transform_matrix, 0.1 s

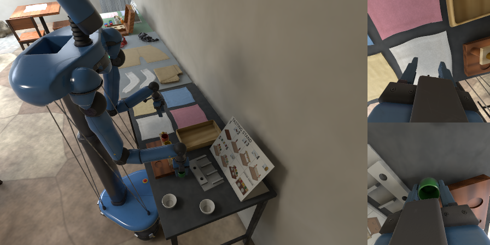R 439 -188 872, 0 0 -100, -99 -13 0, 49. L 294 282 962, 14 -4 -99, -14 -99 2, 55. Base. Camera 481 -965 2015, -1 73 -68, 100 -1 -3
right matrix: 0.128 -0.992 0.004 0.439 -0.992 -0.128 -0.001 -0.188 0.001 -0.003 -1.000 0.872; gripper: 0.049
left matrix: 0.980 -0.141 0.138 0.294 -0.136 -0.990 -0.039 0.282 0.143 0.019 -0.990 0.962; gripper: 0.055
base: 0.000 0.000 0.000

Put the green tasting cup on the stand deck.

right matrix: 0.127 -0.992 0.001 0.445 -0.992 -0.127 -0.001 -0.183 0.001 -0.001 -1.000 0.897; gripper: 0.043
left matrix: 0.980 -0.141 0.139 0.294 -0.136 -0.990 -0.039 0.282 0.143 0.019 -0.990 0.962
